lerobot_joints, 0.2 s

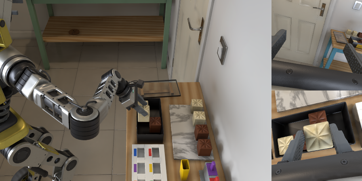R joints 36 98 -48 130 -132 75 92, 375 -468 937, 42 -45 -79, -73 -68 0, 49. L joints -4 35 63 131 -67 83 -25, 321 337 1141, 74 -67 -7, -67 -74 -1, 110. Torso joints 384. Base. Camera -260 -1007 1811, 54 50 -68, 68 -73 0
{"right_j1.pos": 36.1, "right_j2.pos": 97.7, "right_j3.pos": -47.9, "right_j4.pos": 129.9, "right_j5.pos": -132.0, "right_j6.pos": 75.0, "right_j7.pos": 91.9, "right_grip.pos": 45, "left_j1.pos": -4.1, "left_j2.pos": 35.3, "left_j3.pos": 62.7, "left_j4.pos": 130.6, "left_j5.pos": -67.1, "left_j6.pos": 82.8, "left_j7.pos": -25.0, "left_grip.pos": 100, "t1.pos": 383.8, "forward.pos": 0.0, "left.pos": 0.0, "turn_left.pos": 0.0}

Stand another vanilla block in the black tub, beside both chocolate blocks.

{"right_j1.pos": 36.2, "right_j2.pos": 97.7, "right_j3.pos": -47.8, "right_j4.pos": 129.7, "right_j5.pos": -131.6, "right_j6.pos": 74.9, "right_j7.pos": 91.5, "right_grip.pos": 42, "left_j1.pos": -4.1, "left_j2.pos": 35.3, "left_j3.pos": 62.7, "left_j4.pos": 130.6, "left_j5.pos": -67.1, "left_j6.pos": 82.8, "left_j7.pos": -25.0, "left_grip.pos": 100, "t1.pos": 383.8, "forward.pos": 0.0, "left.pos": 0.0, "turn_left.pos": 0.0}
